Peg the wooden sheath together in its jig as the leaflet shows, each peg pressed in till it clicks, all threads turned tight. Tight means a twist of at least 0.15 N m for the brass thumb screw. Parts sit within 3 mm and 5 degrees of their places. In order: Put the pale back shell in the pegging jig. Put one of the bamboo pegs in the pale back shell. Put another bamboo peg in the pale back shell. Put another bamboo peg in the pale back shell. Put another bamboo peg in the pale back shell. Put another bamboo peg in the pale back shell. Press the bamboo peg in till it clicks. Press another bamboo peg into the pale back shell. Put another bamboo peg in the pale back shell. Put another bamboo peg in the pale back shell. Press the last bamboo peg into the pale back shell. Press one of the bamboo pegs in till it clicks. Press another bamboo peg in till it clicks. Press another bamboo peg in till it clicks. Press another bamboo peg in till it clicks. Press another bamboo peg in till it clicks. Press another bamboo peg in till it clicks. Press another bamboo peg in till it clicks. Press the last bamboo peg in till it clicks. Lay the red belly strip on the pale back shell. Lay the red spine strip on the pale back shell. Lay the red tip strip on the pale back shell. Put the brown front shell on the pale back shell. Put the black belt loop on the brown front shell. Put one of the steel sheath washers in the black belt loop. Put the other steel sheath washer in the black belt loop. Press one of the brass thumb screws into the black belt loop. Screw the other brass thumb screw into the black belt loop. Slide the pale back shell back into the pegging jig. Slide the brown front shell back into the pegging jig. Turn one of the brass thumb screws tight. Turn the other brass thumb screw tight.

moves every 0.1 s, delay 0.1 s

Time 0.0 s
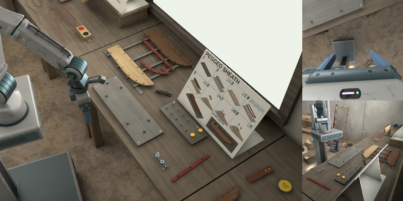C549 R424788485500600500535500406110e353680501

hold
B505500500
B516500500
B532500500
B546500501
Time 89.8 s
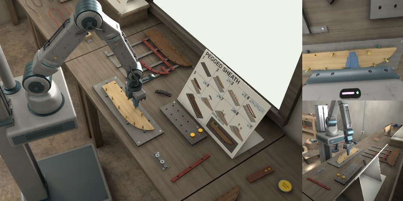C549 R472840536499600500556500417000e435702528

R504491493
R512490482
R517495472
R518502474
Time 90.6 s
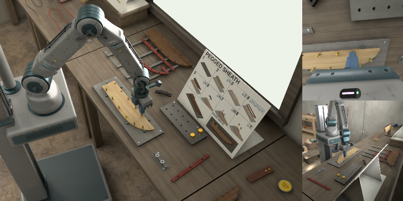C549 R479839524499600500556501417000e437703520

R499511500
R499509500
hold
hold
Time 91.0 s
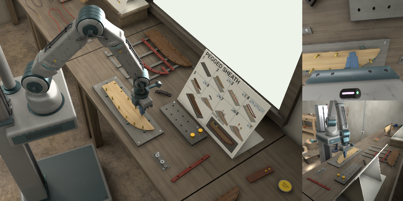C549 R480840524500600500556500417000e438704520

R499507501
R499504500
R502494497
R507484490500500500510
R519485475500500500508
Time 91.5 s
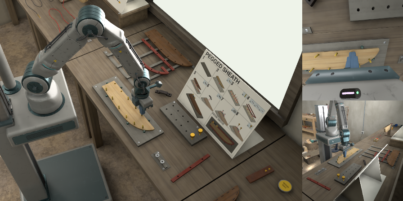C549 R480838523499600500556500417000e437704519

R529493462500500500504
R535499454500499500500
R536500453500499500505
R535500454500499499500
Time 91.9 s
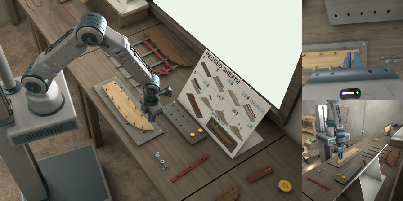C549 R492835508499600500557501418015e439705511

R536500454500499499505
R536500453
R535500453500499500504
R535500454
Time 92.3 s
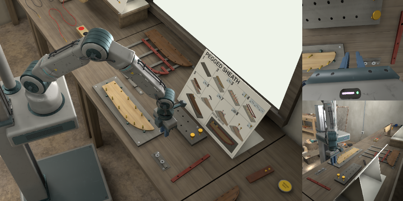C549 R507835489499600500558501418024e444714500

R536500454499499499505
R536500454499499499500
R535501454500499499505
R535503455500499499500
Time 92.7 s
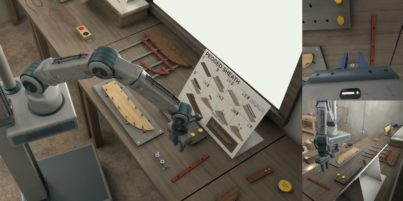C549 R522835470499600500559500419034e450726490

R531507459500499499500
R521514472
R511518486
R504512496
